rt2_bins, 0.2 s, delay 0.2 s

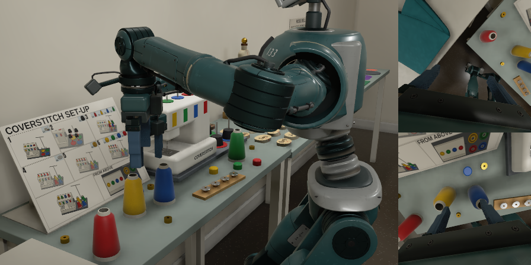R 456 4 147, 1 -1 -100, -38 -92 0, 70. L 356 356 297, 0 -1 -100, 17 -99 1, 110. Base. Camera 69 1170 599, 19 -94 -30, -98 -20 0

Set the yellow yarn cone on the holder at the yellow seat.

0 133 139 128 128 127 129 92 128 128 128 128 128 128 0 128 128 128
